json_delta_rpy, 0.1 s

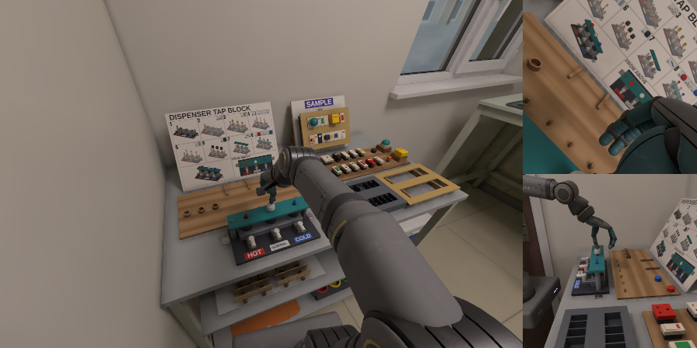R 434 38 124, 0 1 -100, 98 17 0, 31, tips 13 18 105, 18 61 106, 3 62 106. Camera 22 142 538, 77 -15 -62, -20 -98 0

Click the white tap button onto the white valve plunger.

{}
